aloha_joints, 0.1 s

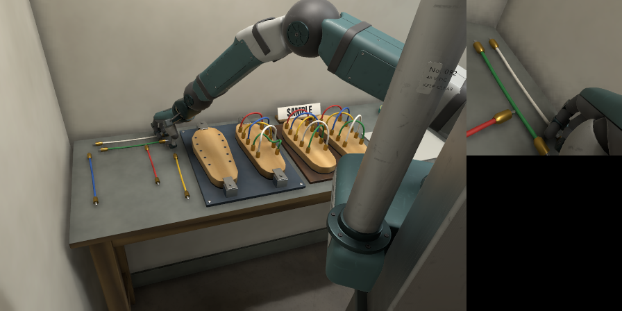R joints -66 69 68 4 10, 333 670 -10, -7 8 -99, 52 85 4, 15, tips 17 26 107, 17 69 107, 6 43 74. Torso joints 683. Base. Camera -436 279 612, 77 18 -61, 27 -96 6
[-1.155, 1.199, 1.192, 0.062, 0.166, 0.16, 0.017, 0.026, 0.107, 0.017, 0.069, 0.107, 0.006, 0.043, 0.074, 0.683, 0.000, 0.000, 0.000]

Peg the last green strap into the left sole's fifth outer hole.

[-1.155, 1.216, 1.179, 0.058, 0.166, 0.16, 0.017, 0.026, 0.106, 0.017, 0.069, 0.108, 0.006, 0.043, 0.074, 0.683, 0.000, 0.000, 0.000]
